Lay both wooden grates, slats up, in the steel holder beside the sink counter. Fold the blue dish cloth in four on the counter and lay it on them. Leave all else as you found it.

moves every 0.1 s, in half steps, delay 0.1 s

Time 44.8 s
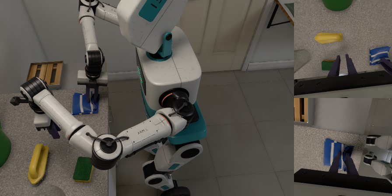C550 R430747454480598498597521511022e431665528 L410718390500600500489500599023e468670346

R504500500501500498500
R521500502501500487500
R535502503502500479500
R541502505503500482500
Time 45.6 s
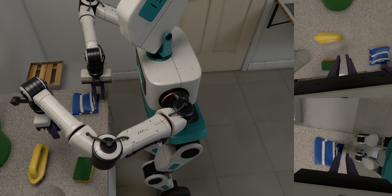C550 R440743456494600499599506511022e431666529 L410718390500600500489500599023e468670346

R441468487501500492526
R418488485503500488500
R412504484503500488522e490516477
R415518486501500492500e489518474
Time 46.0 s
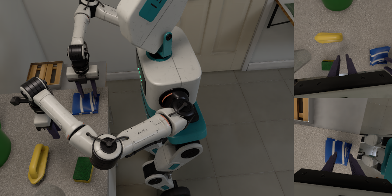C550 R427738453502600500599498511056e430666529 L410718390500600500489500599023e468670346

R425524488500500496500
R445528491
R463524496
R482514497
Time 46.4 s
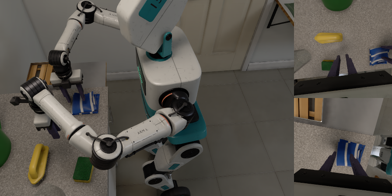C550 R413743451506600500599494511057e428671523 L410718390500600500489500599023e468670346

hold
hold
hold
R499514497
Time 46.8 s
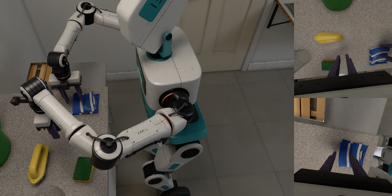C550 R412744451505600500599495511057e428672523 L410718390500600500489500599023e468670346

R500528494500502500500
R500530494
R499524497
R500516500
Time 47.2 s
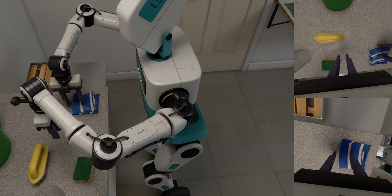C550 R411749449505600500599495510057e427674522 L410718390500600500489500599023e468670346

R502510501500500500488
hold
R506506502501500498477
R510506502501500496500
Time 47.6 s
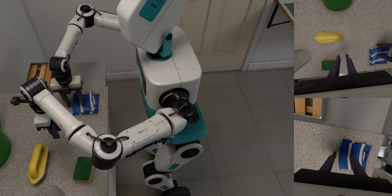C550 R412750450505600500599495510047e427675522 L410718390500600500489500599023e468670346

R512506503501500496490
R514506503501500496490
R514506503501500498490
R514506501501500498490
